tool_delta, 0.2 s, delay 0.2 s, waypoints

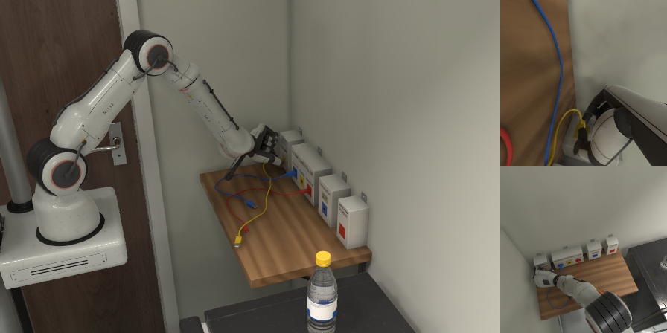R 69 895 1706, 77 58 27, -31 -3 95, 2, tips 25 49 154, 27 81 157, 9 64 89, -15 61 79, -31 59 72. Base. Camera 936, -2 47 88, 100 4 0

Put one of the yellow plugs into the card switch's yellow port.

R496500505500500500499t505533481i506469478m500500501r500500500l501499500 B500500500
